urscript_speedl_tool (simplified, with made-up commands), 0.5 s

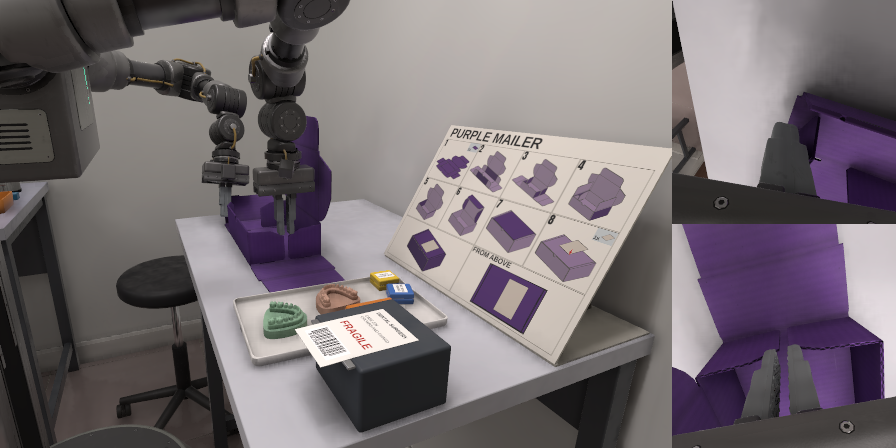R -100 259 817, 0 100 0, -92 0 -40, 9. L -279 289 1042, 0 93 -38, 91 15 39, 0. Base. Camera 330, 0 29 96, 100 0 0

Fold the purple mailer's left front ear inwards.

right: speedl(in_tool([0.000, 0.000, 0.000, 0.00, 0.00, 0.00]), a=5)
right: rq_move(228)
left: speedl(in_tool([-0.109, 0.072, 0.023, -0.27, 0.00, 0.10]), a=5)
left: rq_move(255)
set_base([0.000, 0.000, 0.000])
